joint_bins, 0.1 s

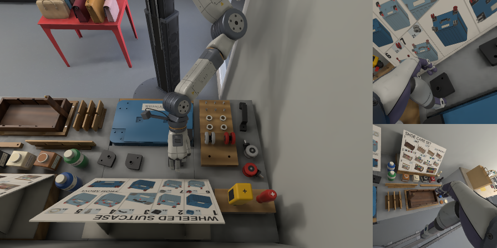R joints 114 10 -87 110 -102 95 -81, 446 68 465, 0 0 -100, 100 0 0, 96, tips 15 -12 123, 21 106 124, 4 106 125, -13 107 122, -28 104 102. L joints -9 54 -3 86 24 -50 54, 453 584 35, 0 0 -100, -75 -67 0, 70, tips 15 -4 124, 24 -89 125, 6 -89 126, -10 -40 66, -22 -39 60. Torso joints 820. Base. Camera 618 762 723, -38 -30 -87, -63 78 1

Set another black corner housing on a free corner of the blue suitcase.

128 128 128 128 128 128 128 255 128 128 128 128 128 128 128 128 128 128 128 128 128 128 128 130 126 127 125 127 130 127 188 128 128 128 128 128 128 128 128 128 128 128 128 128 128 128 128 128 128 128
